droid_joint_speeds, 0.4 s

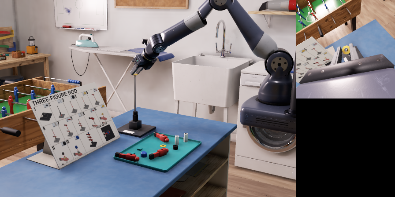R joints -17 49 72 -53 28 -108, 719 119 1052, 69 -18 -70, -24 -97 1, 26. Torso joints 588. Base. Camera -308 1640 1407, 51 -82 -26, -85 -53 0

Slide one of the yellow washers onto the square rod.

[0.00, 0.05, 0.01, -0.09, -0.03, 0.10, 0.82, 0.000, 0.000, 0.000, 0.000]
